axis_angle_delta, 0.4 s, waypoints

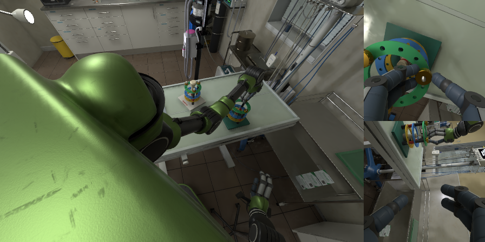R 408 -73 197, 90 40 -17, 16 7 99, 49, tips 0 -34 145, 12 33 146, -12 33 146. L 774 261 168, 0 0 -100, 99 -15 0, 19, tips 0 19 146, 12 -16 147, -12 -17 147. Base. Head 52 57. Camera 77 55 812, 34 43 -84, 79 -62 0

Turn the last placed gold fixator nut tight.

right position: 0.0 0.0 0.0; thumb: 0.0 0.0 0.0; index: 0.0 0.0 0.0; middle: 0.0 0.0 0.0
left position: 0.0 0.0 -0.1; rotation: 0.01 0.01 -1.00 37.1; gripper: 0.3; thumb: 0.0 -0.8 -0.2; index: 0.0 0.6 -0.2; middle: 0.0 0.5 -0.1
base: 0.0 0.0 0.0
